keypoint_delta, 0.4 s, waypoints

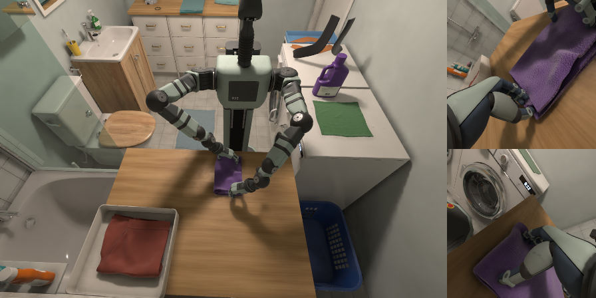R 21 976 630, -1 100 0, 100 1 -4, 81, tips 13 -7 103, 18 91 104, 3 90 106, -10 90 102. L 67 978 433, 0 100 0, 100 0 -8, 16, tips 13 -24 105, 18 -53 106, 3 -52 106, -11 -54 102. Base. Camera 1821, 0 81 58, 100 0 0

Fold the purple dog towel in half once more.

R500501500499500500499501500t500500500i500503498m501498500r500500500 L494500500486499502518500500t500493500i499511500m500510500r500508500 B500500500
